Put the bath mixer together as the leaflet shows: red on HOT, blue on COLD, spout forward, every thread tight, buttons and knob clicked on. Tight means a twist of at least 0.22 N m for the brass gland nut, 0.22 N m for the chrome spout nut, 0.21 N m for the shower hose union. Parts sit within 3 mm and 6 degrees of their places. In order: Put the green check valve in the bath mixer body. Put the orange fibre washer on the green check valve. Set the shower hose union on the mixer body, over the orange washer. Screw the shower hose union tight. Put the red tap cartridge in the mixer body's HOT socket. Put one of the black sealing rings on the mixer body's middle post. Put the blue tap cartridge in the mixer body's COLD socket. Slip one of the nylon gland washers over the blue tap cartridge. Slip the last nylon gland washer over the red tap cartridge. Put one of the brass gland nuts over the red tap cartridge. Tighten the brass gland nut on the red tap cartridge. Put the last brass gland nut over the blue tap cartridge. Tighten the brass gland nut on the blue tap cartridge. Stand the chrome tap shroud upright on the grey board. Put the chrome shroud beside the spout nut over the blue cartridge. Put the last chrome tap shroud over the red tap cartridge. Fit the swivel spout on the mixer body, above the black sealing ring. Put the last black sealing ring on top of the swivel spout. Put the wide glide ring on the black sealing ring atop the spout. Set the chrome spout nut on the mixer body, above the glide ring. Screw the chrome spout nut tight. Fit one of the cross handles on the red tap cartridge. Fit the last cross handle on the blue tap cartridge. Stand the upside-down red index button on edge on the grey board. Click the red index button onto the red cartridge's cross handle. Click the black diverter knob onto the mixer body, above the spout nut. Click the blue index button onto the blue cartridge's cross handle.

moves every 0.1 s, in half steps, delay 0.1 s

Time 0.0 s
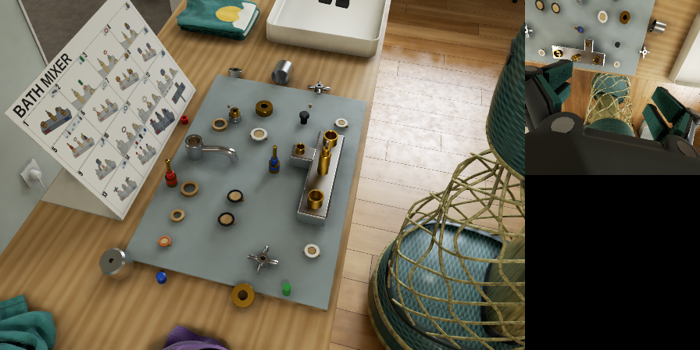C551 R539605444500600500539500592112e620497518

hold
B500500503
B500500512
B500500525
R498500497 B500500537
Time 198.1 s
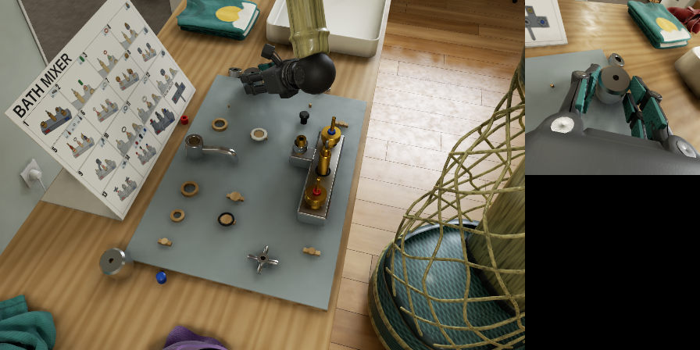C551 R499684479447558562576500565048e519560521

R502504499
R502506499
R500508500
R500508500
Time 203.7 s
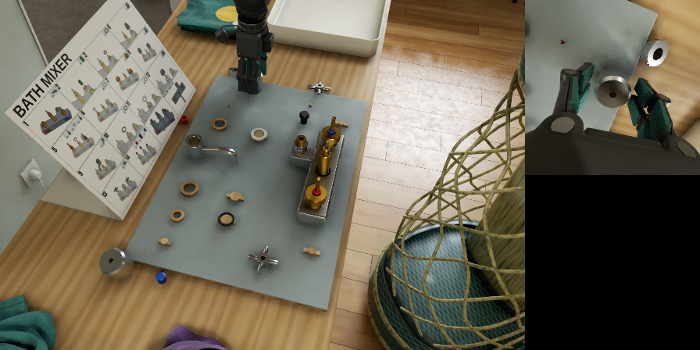C551 R497686482500600500526500597062e544547557

R502500499500500500460
R502500499500500500490
R502500499500500500490
R502500499500500500490
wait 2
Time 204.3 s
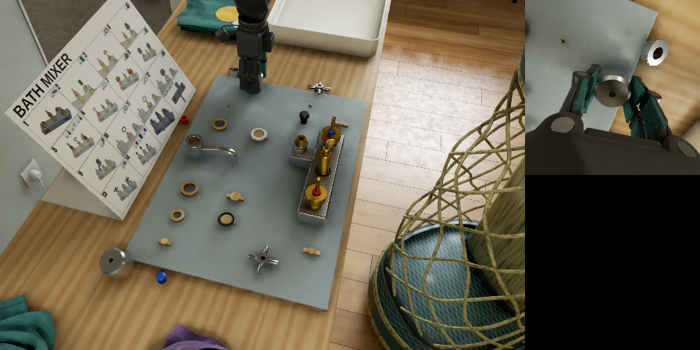C551 R497686482500600500526500597047e544547558

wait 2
R500492500
R501484497
R509474485
R520468471
R536460451e498482494
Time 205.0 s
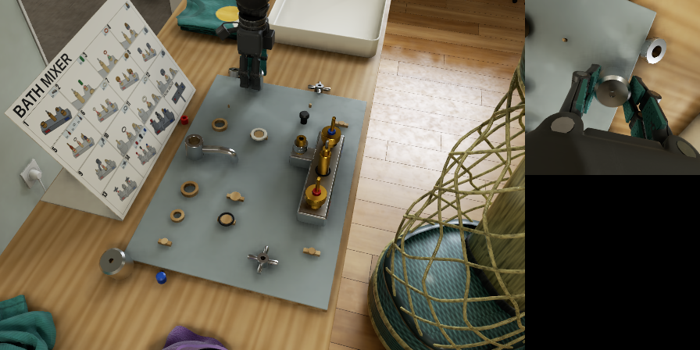C551 R498683481500600500526500597047e545546558

R549454436e493478485
R556450427e488474481
R557452426e483474473
R558454423e479472466
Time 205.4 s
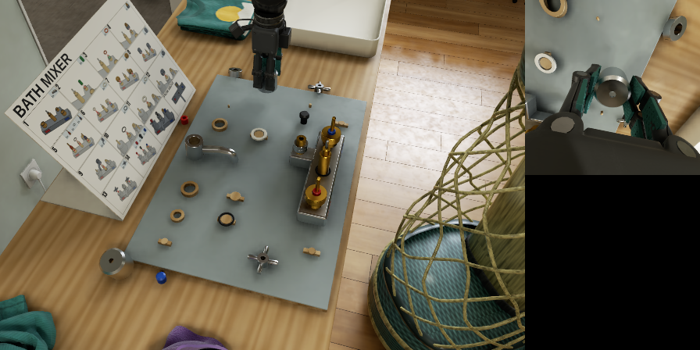C551 R507673469499600500526500597047e544541556

R560454422e478472465
R560452422e475470457
R560454422e473470453
R560456422e471470447
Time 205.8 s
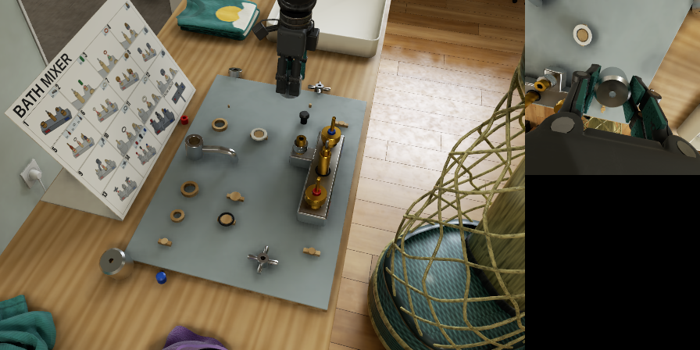C551 R520663452499600500526500597047e539534547

R560458422e469470439
R560470422e465476430
R556486424e461486423
R545504441e465500437
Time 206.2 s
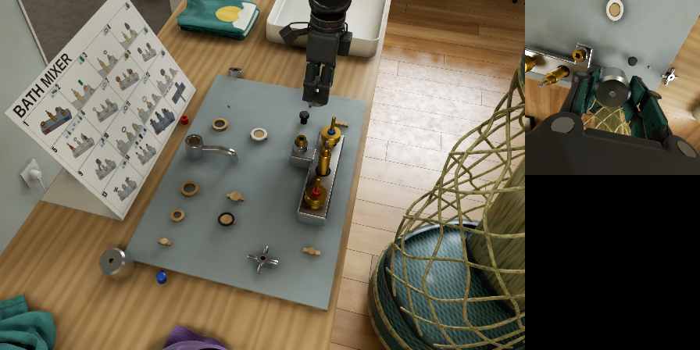C551 R534655435499600500526500597047e532528533

R529516460
R514514481
hold
hold
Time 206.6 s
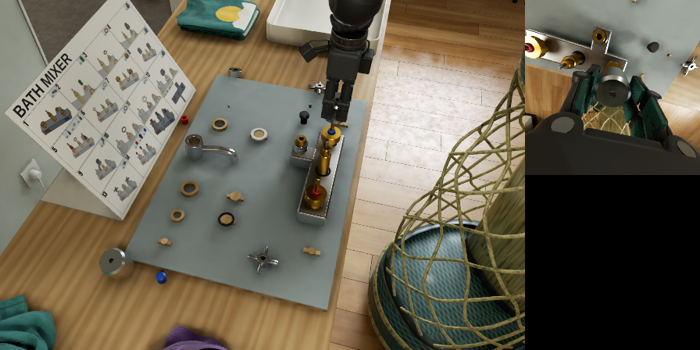C551 R541657426500600500526500597047e525528522

R500510500
R497524499
R497530499
R500530500
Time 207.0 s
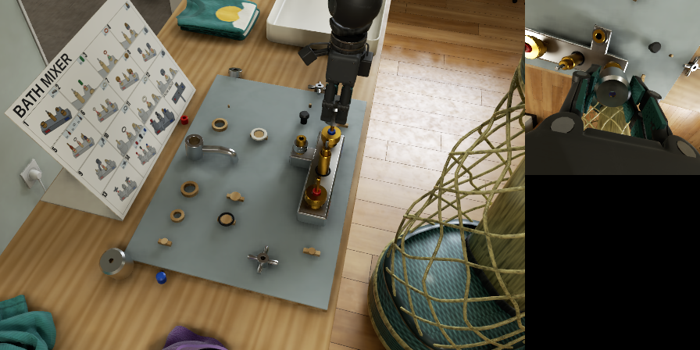C551 R541659426500600500526500597047e525530521

R501530502
R501526502e492522495
R500516500e496516500
hold
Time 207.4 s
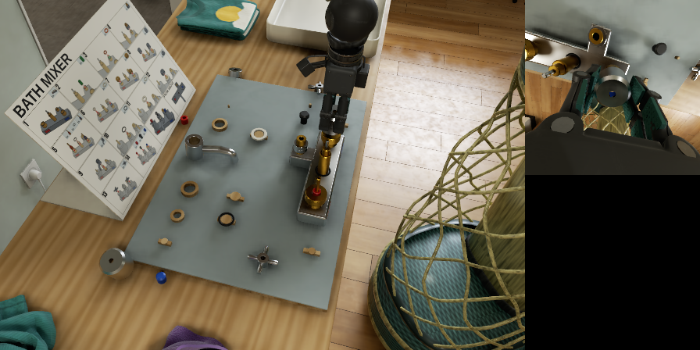C551 R540666427500600500526500597047e522534519

hold
hold
R502500499
R502506499
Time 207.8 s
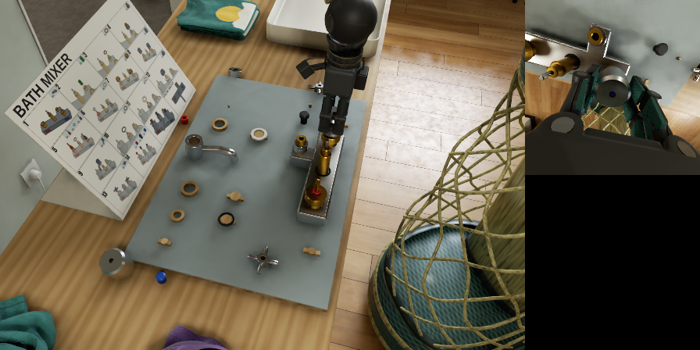C551 R540666427500600500526500597047e522535520

R502510499
R499510498
R499510498
R502510499
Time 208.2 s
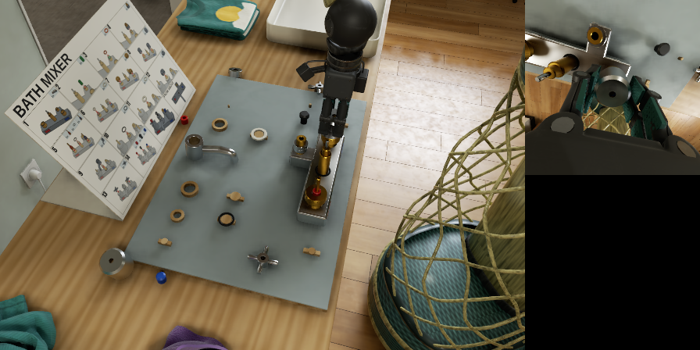C551 R540668426500600500526500597047e522536519

R502510499
R500510500
R500508500
R500508500
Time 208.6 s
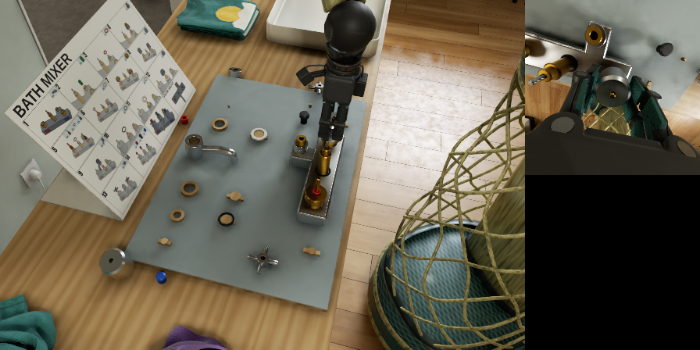C551 R540671426500600500526500597047e521537518

R500510500
R499510498
R502510499
R502510499
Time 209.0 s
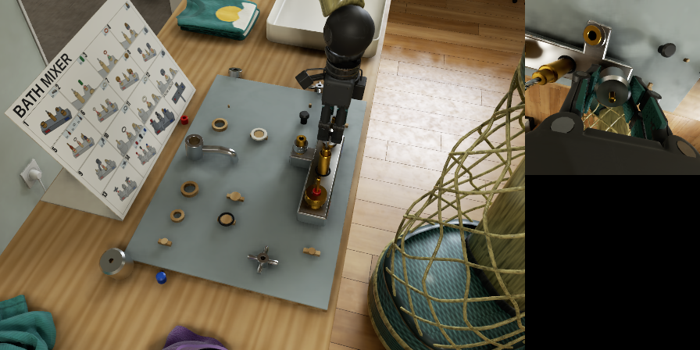C551 R540673426500600500526500597047e520539517

R500510500
R500510500
R502510499
R502508499
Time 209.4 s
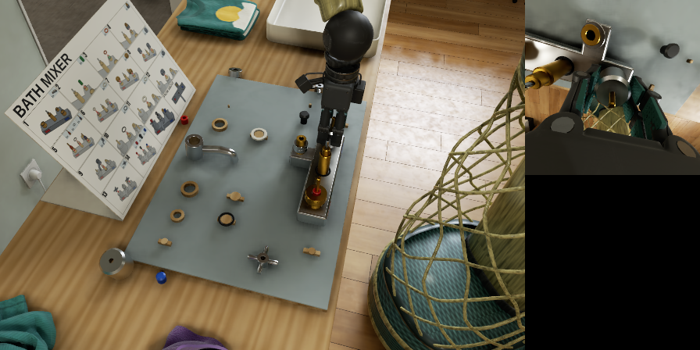C551 R540675426500600500526500597047e520540516

R500508500
R500510500e498514501
R502510499
R500500500
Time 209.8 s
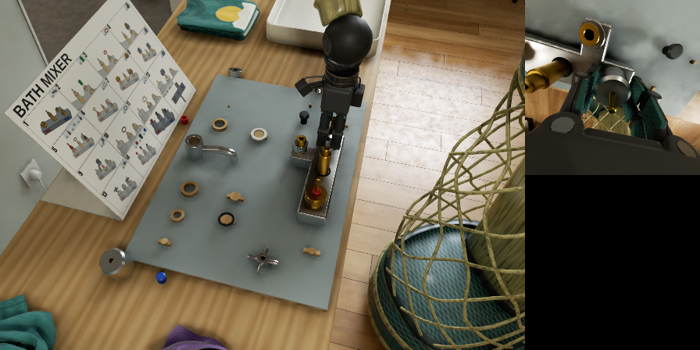C551 R540677426500600500526500597047e519542516

hold
hold
hold
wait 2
R502500499500500500511
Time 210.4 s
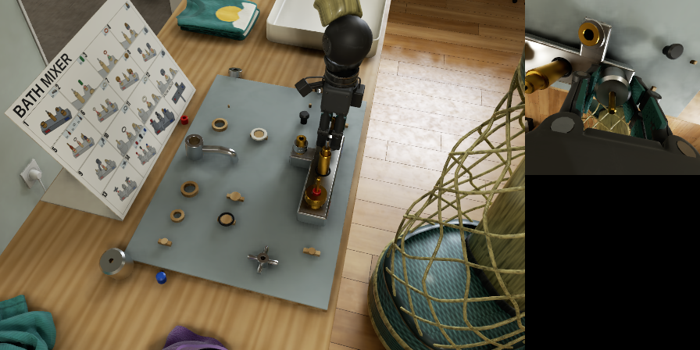C551 R540677426500600500526500597047e519542516

hold
hold
hold
R500498500
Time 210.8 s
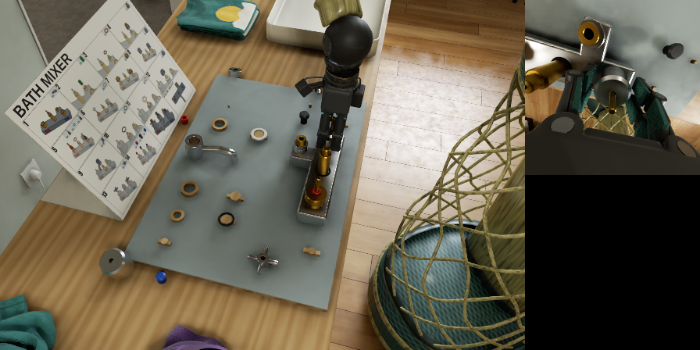C551 R541677426500600500526500597058e519542516

hold
hold
R501490497
R501476497
R500462500
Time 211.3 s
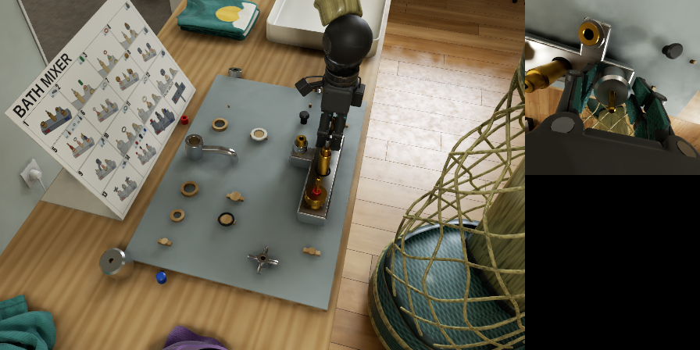C551 R540676426500600500526500597058e519542516

R500452500
R500444500
R497440495502502499513
R474444478e510464501
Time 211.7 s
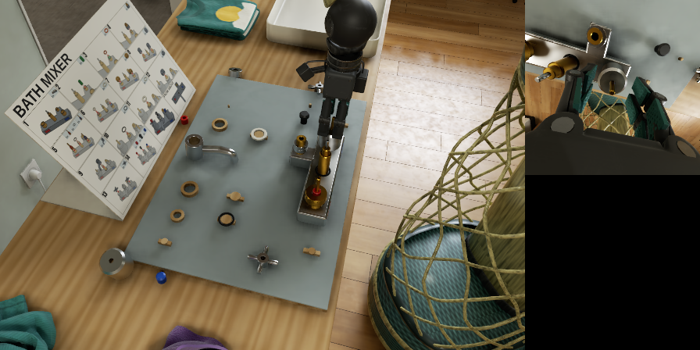C551 R540666427500600500526500597058e522534519

R448452462e502472485
R425468448502500499500e491484463
R414484439e482494445
R412498435502500499500e477504437
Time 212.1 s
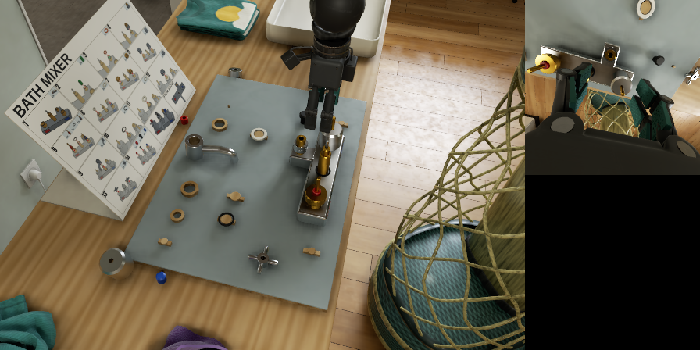C551 R530656419500600501526499596071e523528516

R412506440503500498500e475512438
R412508440e476518439
R411508438501500502500e478522438
R411508438501500502500e479524437
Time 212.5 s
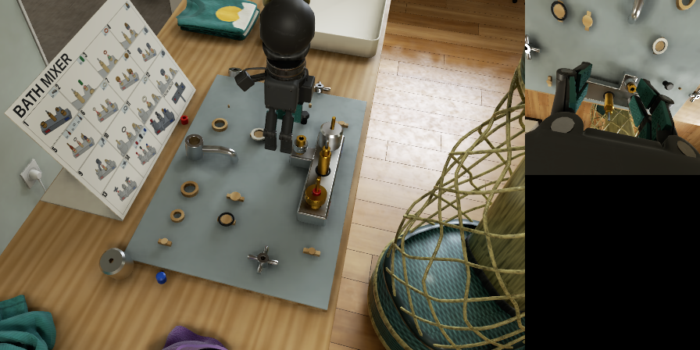C551 R511657406502600503526496596071e518530502

R411508438e479528437
R410508436501498502500e480532435
R411510438e482532431
R412510440503500501500e485534431
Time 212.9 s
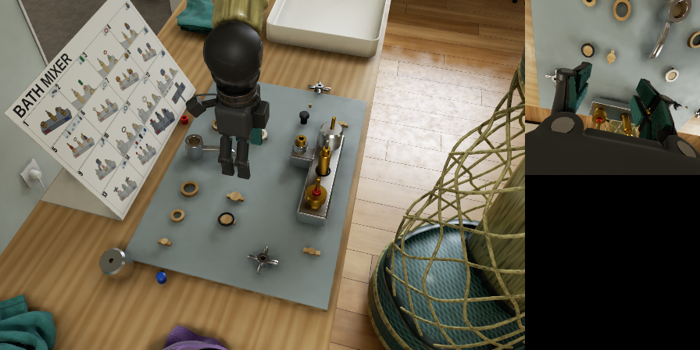C551 R491658392503600504526495596071e513536488

R411508438e487538430
R411508438e489538426
R411508438501500502500e491544423
R411508438501500502500e495548421
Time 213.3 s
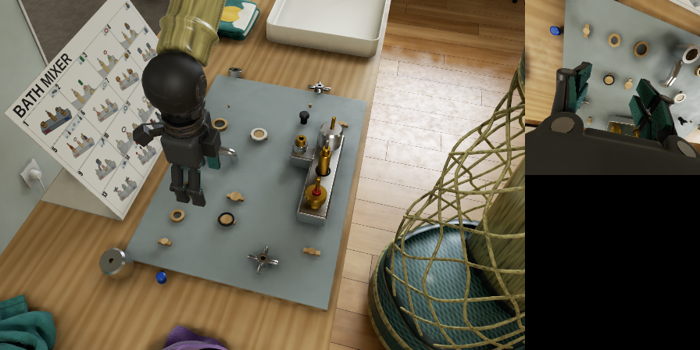C551 R472660378504600506526493596071e510544472

R412512440503500501500e498554411
R412518440e504558405
R415526440e509566398
R421536446502500503500e516578398
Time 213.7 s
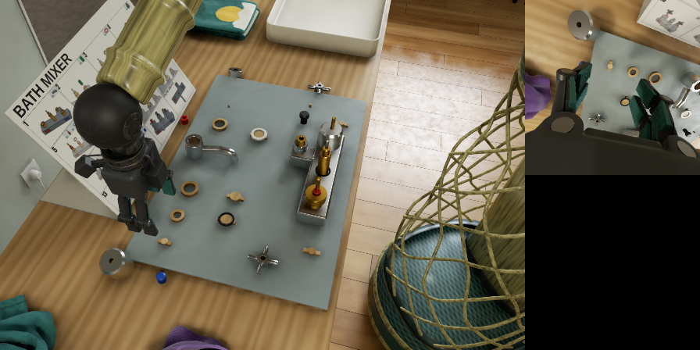C551 R452663364505600507526491596071e510557452

R430544452
R446544463
R462538474502500503500
R480522487
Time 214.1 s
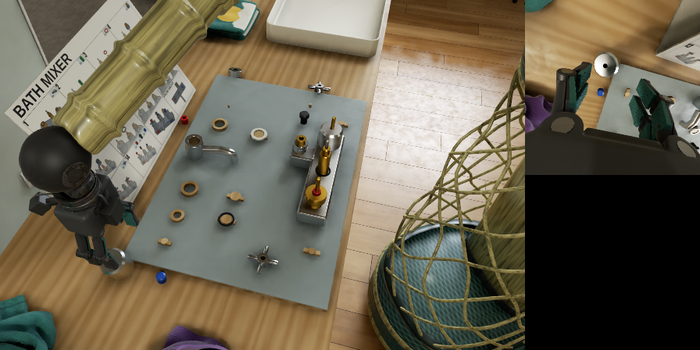C551 R437671354506600508526491596071e515575429

R492510495
hold
hold
R498516501
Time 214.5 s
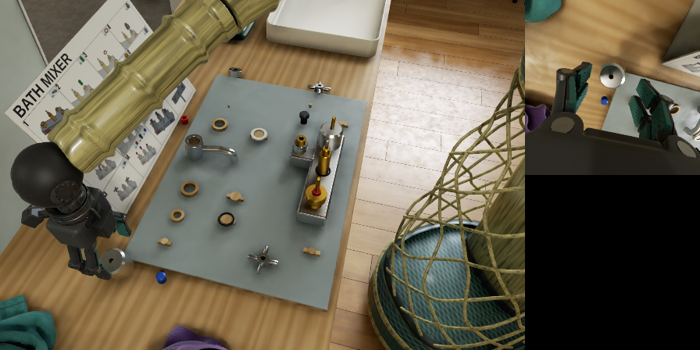C551 R435674352505599509526490596071e518580422

R499534503
R502546503
R502546503
R502538503
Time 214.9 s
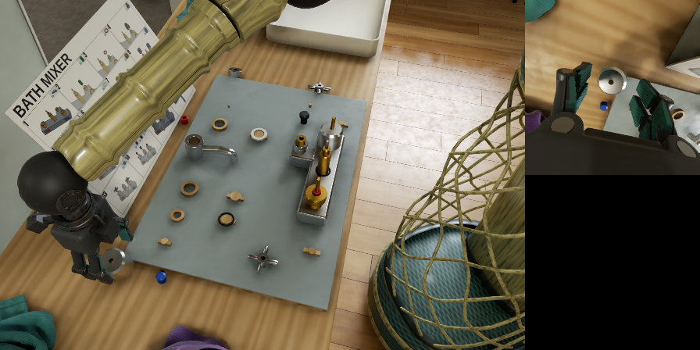C551 R435680352504599509526490596071e519585420

R501526502
R501512502
hold
hold
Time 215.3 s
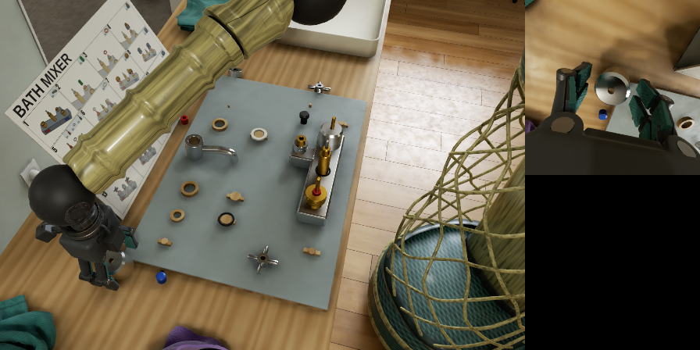C551 R435687353505599509526490596071e521590419

R500500500500500500460
R500500500500500500460
R502500499500500500460
R500498500500500500460
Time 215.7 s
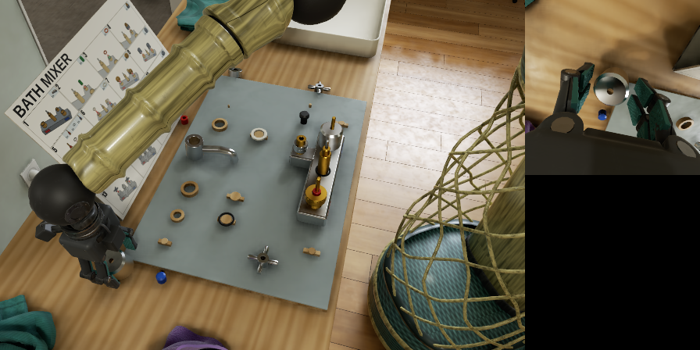C551 R435687353504599509526490596055e521590419

R502500499500500500490
R501500497500500500490
R500500500500500500490
R500500500
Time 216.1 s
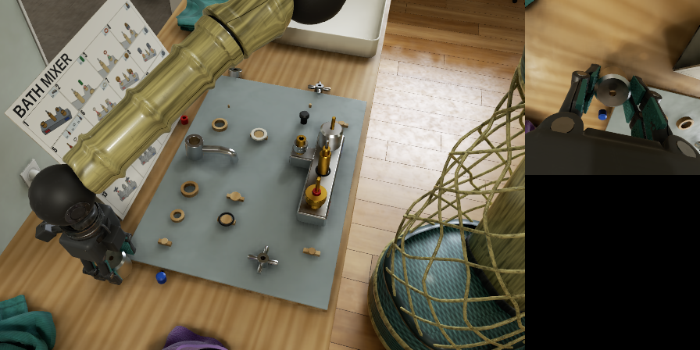C551 R435686353504599509526490596048e521590418

hold
hold
hold
R500492500
R503484501
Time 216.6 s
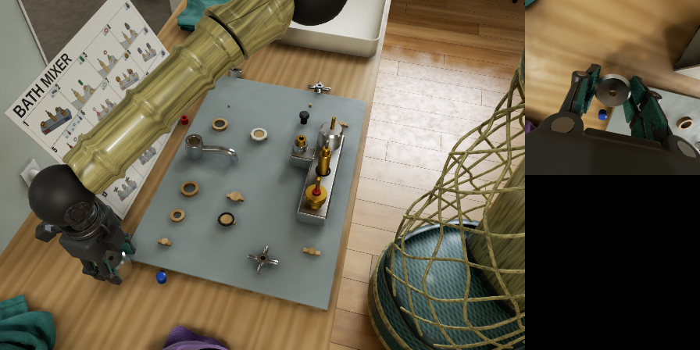C551 R435686353504599509526490596048e521590418

R516476506e474460549
R534472512498500501500
R552468519
R567466524496500498500
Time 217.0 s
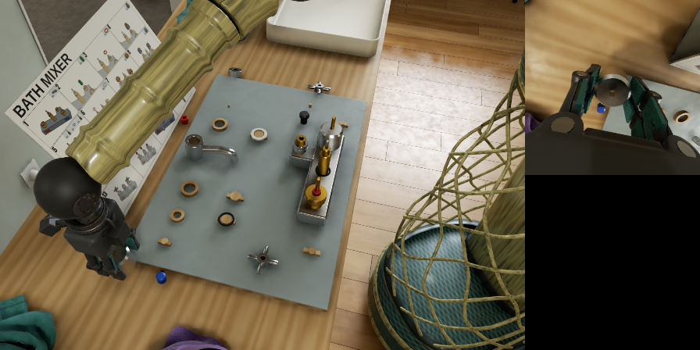C551 R438682354503600509526490596048e516581428

R581468527496500498500e474426590
R592466529e482430587
R599468532497500499500e488430581
R600468534e494430570
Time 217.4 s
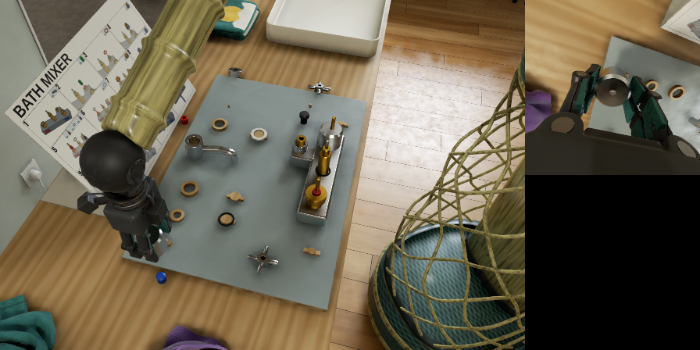C551 R455676360502600507526493596048e510564447

R601466533496500498500e498434565
R601468533e502440560
R600468534499500498500e505444553
R600468534499500498500e508446550
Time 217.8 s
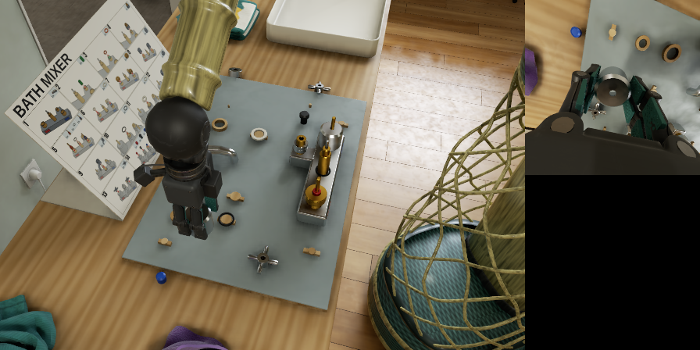C551 R477669367501600504526496597048e510548462

R601468533497500499500e509448544
R599468532e511452543
R600468534499500498500e512454537
R600468531499500498500e512456535
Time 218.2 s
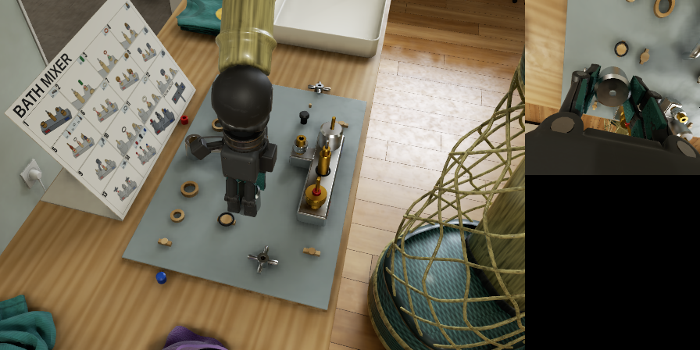C551 R499662375500600502526498597048e512537472

R599470532497500499500e514456534
R599474532e514462526
R586484528500500500500e510472520
R563496521500500500500
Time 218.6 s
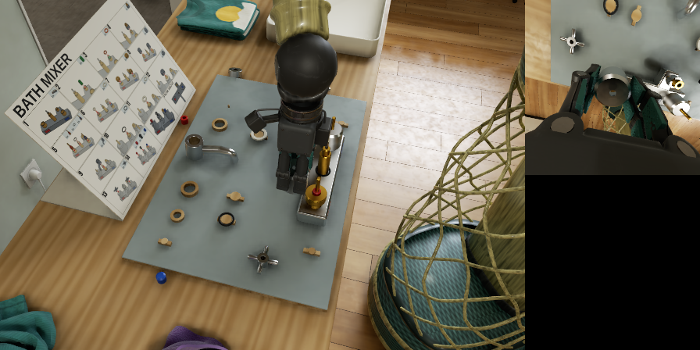C551 R520655382500600500525500597048e515527479

R538504511
R517504504
hold
hold
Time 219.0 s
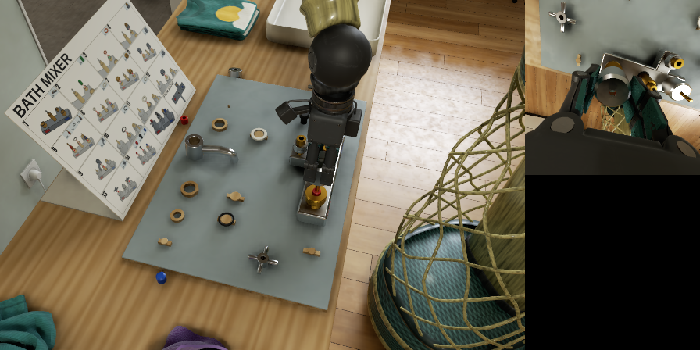C551 R530655385500600500525500597048e516525480

R500510500499500503500
R499520503500500504500
R499526503
R500524500e493520493
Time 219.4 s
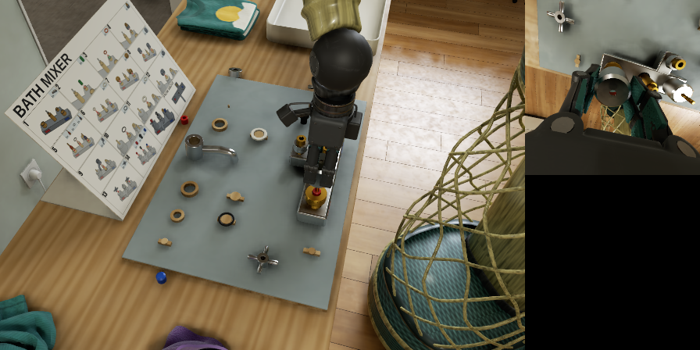C551 R530658386498600500525500597048e515525478

R502524499
R500524500
R500524500
R502520499
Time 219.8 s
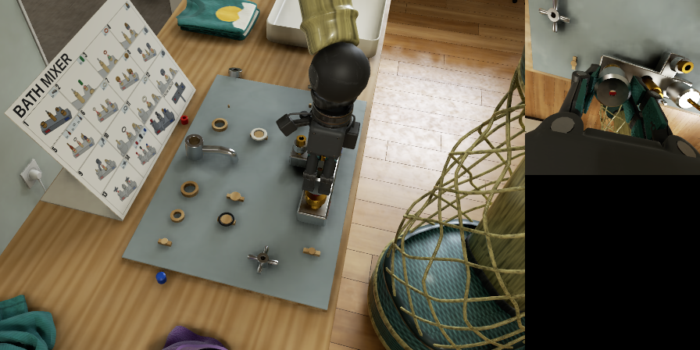C551 R529663386498600500525500597048e514529476

R502512499
hold
hold
hold
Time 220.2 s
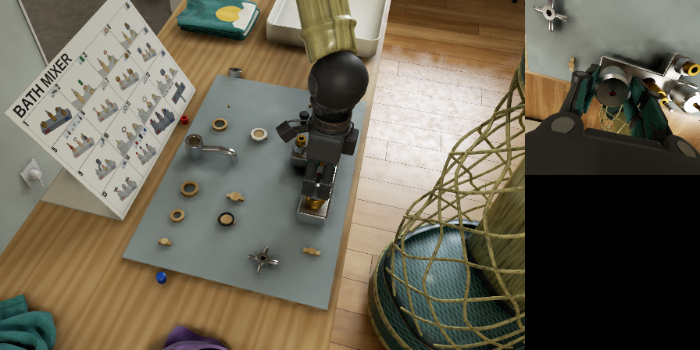C551 R529666386498600500525500597048e513530475

R500502500
R502506499
R502508499
R500510500
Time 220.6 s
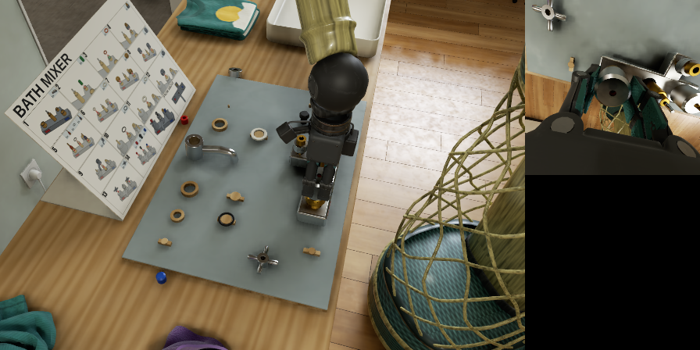C551 R530667386498600500525500597048e513531475

R500510500
R500510500e497512502
R500510500
R500510500
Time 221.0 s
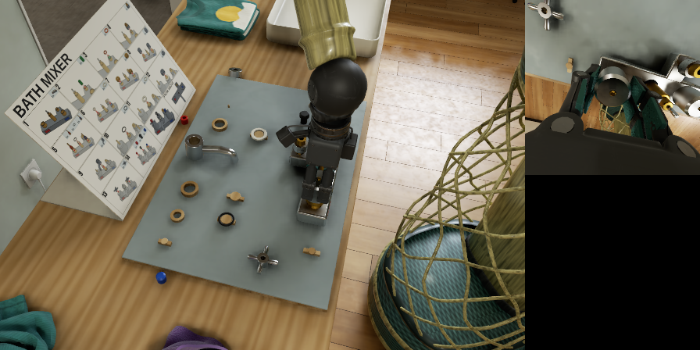C551 R530670386498600500525500597048e513533474

R502508499
R501510497
R500510500
R500510500
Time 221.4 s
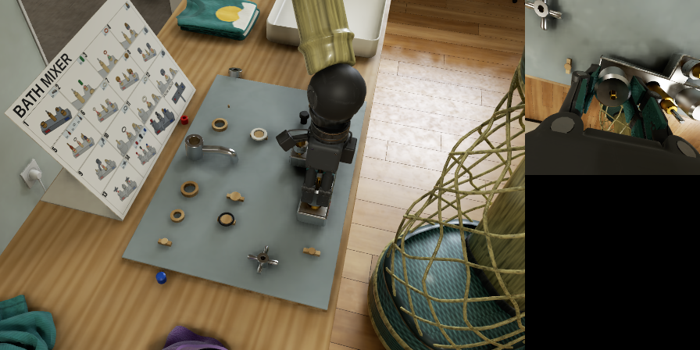C551 R530672385498600500525500597048e512534473

R500510500
R500510500
R500510500
R500510500
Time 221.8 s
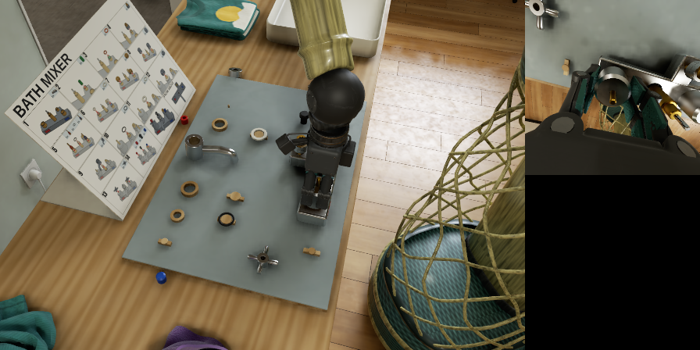C551 R530674386498600500525500597048e512536473

R500510500
R502510499
R502510499
R500510500e498510504
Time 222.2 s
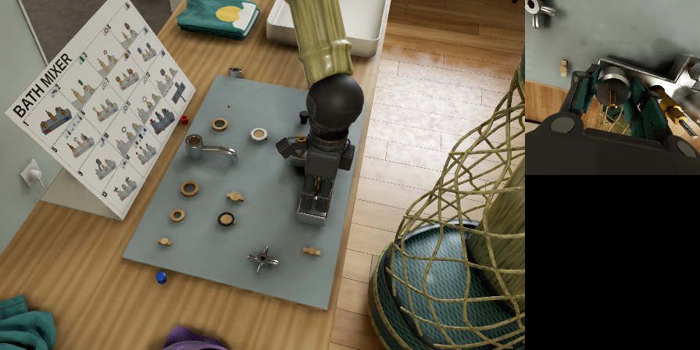C551 R530677386498600500526500597048e512537472

R500508500e498510504
R500500500e501498497
hold
hold
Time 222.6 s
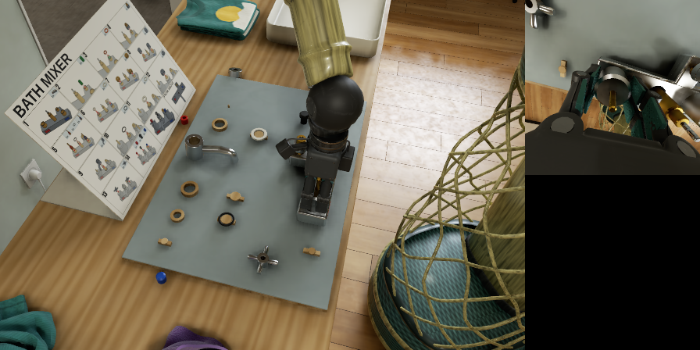C551 R530677386498600500525500597048e512538471

hold
hold
hold
R500500500500500500510
hold
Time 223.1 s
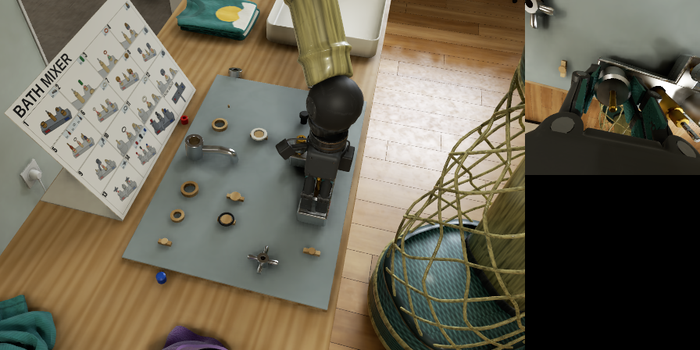C551 R530677386498600500525500597048e512538471

hold
R502498499
hold
hold
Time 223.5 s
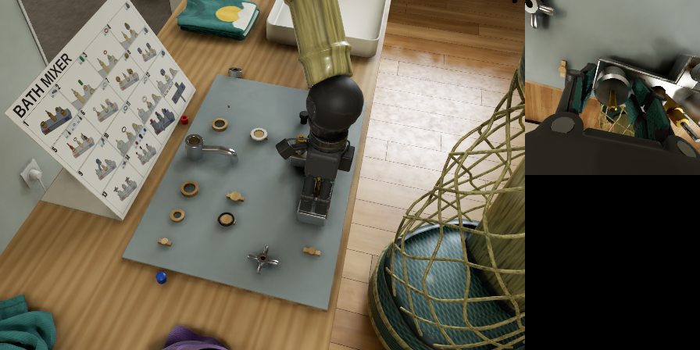C551 R530677386498600500525501597058e512538471

hold
R500490500
R500476500
R500462500
R502452499e508470516
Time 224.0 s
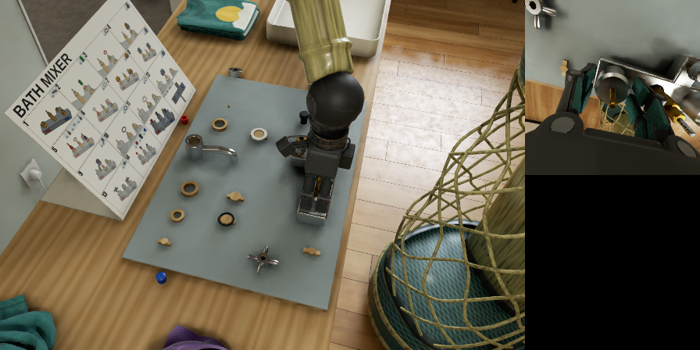C551 R530675386498600500525501597058e512536472

R502444499e510466520
R492444503500500500497e512464523
R467458519e510476539
R439478538e508490557
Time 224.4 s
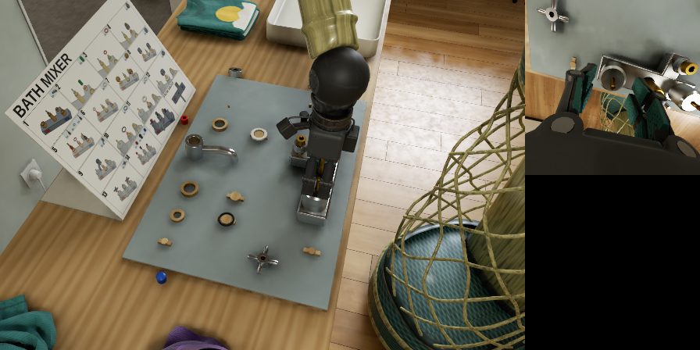C551 R529663386498600500525501597055e514528476

R418498554501500502500e505506561
R409512558e504514559
R407518559e504518554
R408520556501500502500e502522548
